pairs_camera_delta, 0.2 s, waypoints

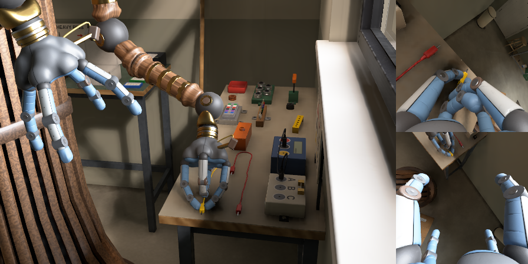R -222 -13 859, 38 84 40, -7 45 -89, 195, tips 0 -110 179, 109 0 179, 0 109 179, -109 0 179. L 13 189 1163, -7 93 -36, -12 -37 -92, 0, tips 0 -24 139, 13 4 179, 0 23 100, -14 4 179. Camera 1507, -4 -91 -40

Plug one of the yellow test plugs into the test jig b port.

R: position x=+1 y=+1 z=-1 rotation rx=-0.1 ry=-0.1 rz=+0.3 middle middle_x=+0 middle_y=+0 middle_z=+0 ring ring_x=+0 ring_y=+0 ring_z=+0 | L: position x=-1 y=-2 z=-4 rotation rx=+0.5 ry=+0.0 rz=+0.1 thumb thumb_x=+0 thumb_y=-10 thumb_z=-17 index index_x=-12 index_y=-5 index_z=-6 middle middle_x=+0 middle_y=+1 middle_z=+8 ring ring_x=+13 ring_y=-5 ring_z=-7
